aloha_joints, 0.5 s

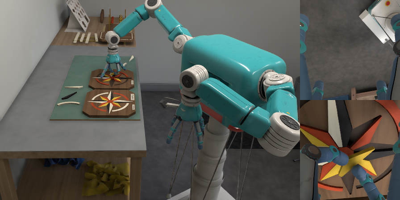R joints 25 118 -61 103 117 -54 -111, 264 -622 52, -1 3 -100, -20 98 4, 11, tips 0 -12 111, 87 0 116, 0 13 112, -87 0 116. L joints 77 57 -50 113 -82 106 -16, 404 206 199, 0 0 -100, 0 -100 0, 126, tips 0 73 123, 73 0 123, 0 -73 123, -73 0 123. Torso joints 445. Base. Camera 972 802 793, -49 -71 -50, -84 54 5
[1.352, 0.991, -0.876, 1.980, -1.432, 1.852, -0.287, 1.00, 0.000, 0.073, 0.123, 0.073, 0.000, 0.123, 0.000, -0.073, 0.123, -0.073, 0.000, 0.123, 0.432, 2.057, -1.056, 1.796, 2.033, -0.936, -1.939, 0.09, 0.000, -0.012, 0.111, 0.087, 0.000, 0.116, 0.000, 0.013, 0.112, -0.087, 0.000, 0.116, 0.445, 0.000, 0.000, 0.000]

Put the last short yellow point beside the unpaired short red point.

[1.352, 0.991, -0.875, 1.981, -1.433, 1.851, -0.287, 1.00, 0.000, 0.073, 0.123, 0.073, 0.000, 0.123, 0.000, -0.073, 0.123, -0.073, 0.000, 0.123, 0.406, 2.106, -1.169, 1.782, 2.124, -0.843, -2.179, 0.00, 0.000, -0.010, 0.110, 0.090, 0.000, 0.113, 0.000, 0.008, 0.110, -0.090, 0.000, 0.114, 0.445, 0.000, 0.000, 0.000]
